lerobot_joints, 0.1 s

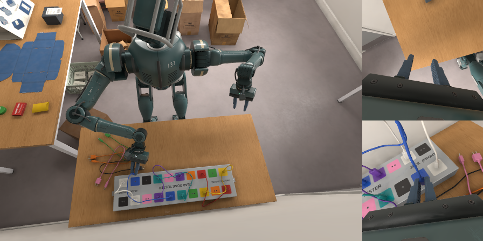R joints 78 35 -95 107 -154 87 99, 564 -171 93, 73 -27 -63, -35 -94 -1, 11. L joints 131 98 -99 136 -90 104 0, 315 398 256, 34 12 -93, -52 -80 -30, 42. Torso joints 308. Base. Camera 711 19 1045, -40 8 -91, 10 99 4
{"right_j1.pos": 77.8, "right_j2.pos": 35.5, "right_j3.pos": -95.4, "right_j4.pos": 107.0, "right_j5.pos": -154.0, "right_j6.pos": 86.8, "right_j7.pos": 99.2, "right_grip.pos": 10, "left_j1.pos": 131.3, "left_j2.pos": 98.2, "left_j3.pos": -99.4, "left_j4.pos": 135.6, "left_j5.pos": -89.6, "left_j6.pos": 104.4, "left_j7.pos": 0.4, "left_grip.pos": 38, "t1.pos": 307.7, "forward.pos": 0.0, "left.pos": 0.0, "turn_left.pos": 0.0}

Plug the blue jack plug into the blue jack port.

{"right_j1.pos": 78.5, "right_j2.pos": 34.2, "right_j3.pos": -94.1, "right_j4.pos": 101.8, "right_j5.pos": -150.5, "right_j6.pos": 83.6, "right_j7.pos": 95.1, "right_grip.pos": 0, "left_j1.pos": 131.3, "left_j2.pos": 98.2, "left_j3.pos": -99.4, "left_j4.pos": 135.6, "left_j5.pos": -89.5, "left_j6.pos": 104.4, "left_j7.pos": 0.4, "left_grip.pos": 38, "t1.pos": 307.6, "forward.pos": 0.0, "left.pos": 0.0, "turn_left.pos": 0.0}
